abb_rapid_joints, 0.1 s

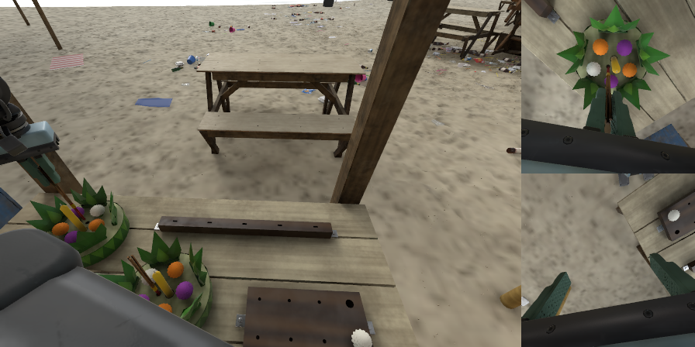R joints 9 118 31 128 -57 86 -132, 325 -327 336, 0 0 -100, 0 100 0, 110. L joints 126 101 -97 99 -92 100 -126, 315 621 215, 0 0 -100, -82 57 0, 9. Torso joints 465. Base. Head 23 42. Camera 153 32 569, 68 29 -67, 39 -92 0
T_ROB_R: MoveAbsJ [8.6,118.2,30.9,128.5,-57.0,86.2,-132.3], vmax, fine, tool0;
T_ROB_R: g_MoveTo 110.0;
T_ROB_L: MoveAbsJ [126.3,100.7,-97.4,99.4,-91.6,100.0,-126.1], vmax, fine, tool0;
T_ROB_L: g_MoveTo 8.8;
Set_torso [464.7];
Set_base [0.0,0.0,0.0];
Set_head [22.7,42.1];

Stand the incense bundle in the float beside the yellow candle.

T_ROB_L: MoveAbsJ [125.8,100.8,-97.9,98.9,-91.3,98.8,-126.7], vmax, fine, tool0;
T_ROB_L: g_MoveTo 6.3;
